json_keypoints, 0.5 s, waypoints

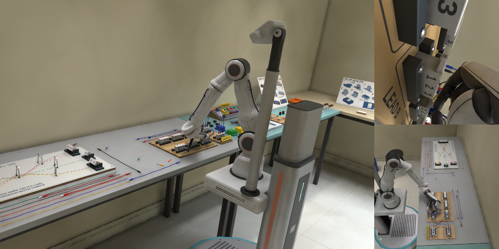R 470 -170 60, -18 -92 -35, 98 -19 0, 0, tips 22 54 155, 26 77 158, 9 64 90, -14 61 79, -31 59 72. Base. Camera -762 1511 785, 61 -73 -31, -74 -66 12
{"arm": {"points": [492.2, -60.1, 102.5, 460.5, -168.2, 59.9, 480.1, -172.1, 59.9], "thumb": [22.3, 54.1, 154.5], "index": [26.1, 76.7, 157.7], "middle": [9.4, 64.2, 89.6], "ring": [-14.0, 60.8, 79.2], "little": [-31.4, 59.0, 71.9]}, "base": [0.0, 0.0, 0.000]}

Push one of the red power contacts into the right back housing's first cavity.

{"arm": {"points": [491.8, -61.0, 102.9, 456.5, -168.2, 59.9, 483.0, -173.5, 59.8], "thumb": [24.2, 47.1, 154.5], "index": [24.5, 88.1, 156.5], "middle": [9.4, 61.0, 101.1], "ring": [-13.9, 57.6, 88.6], "little": [-31.6, 57.8, 78.2]}, "base": [0.0, 0.1, 0.000]}
